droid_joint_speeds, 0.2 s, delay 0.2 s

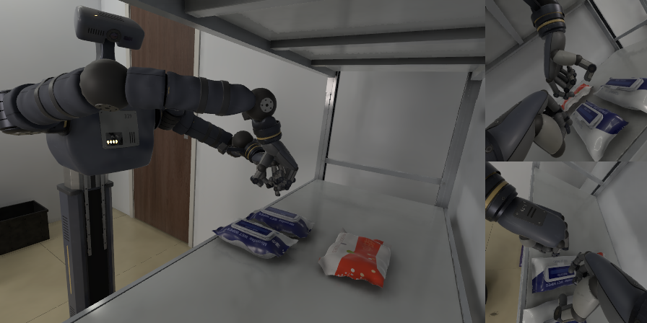R joints 105 -3 -105 54 111 -63 1, 600 111 107, -15 -20 -97, 56 79 -25, 28, tips 16 17 107, 16 77 107, 6 44 74, -10 40 67, -21 39 60. L joints 44 55 -47 122 25 -52 48, 588 185 81, 49 -15 -86, -82 25 -52, 0, tips 21 -44 80, 17 -48 124, 6 -44 74, -10 -40 66, -22 -39 60. Torso joints 699. Camera 896 -475 328, -54 81 -22, 82 56 7

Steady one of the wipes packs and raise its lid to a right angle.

[0.00, 0.00, 0.00, 0.01, -0.01, 0.00, 0.01, 0.71, 0.000, 0.000, 0.000, 0.000, 0.000, 0.000, 0.000, 0.000, 0.000, 0.000, 0.000, 0.000, 0.000, 0.000, 0.000, -0.01, 0.01, 0.01, 0.01, 0.00, 0.00, 0.01, 1.00, 0.000, 0.000, 0.000, 0.000, 0.000, 0.000, 0.000, 0.000, 0.000, 0.000, 0.000, 0.000, 0.000, 0.000, 0.000, 0.001]
